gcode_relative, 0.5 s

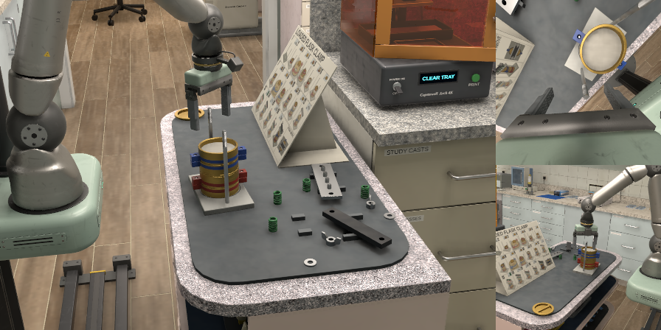R 404 134 164, 0 0 -100, -73 -68 0, 99. Base. Camera 283 -1300 741, 13 89 -44, 99 -15 -3

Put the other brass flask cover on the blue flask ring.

G91 G1 X-6.5 Y110.2 Z-18.6 A-0.4 B-0.5 C28.3 S90.6
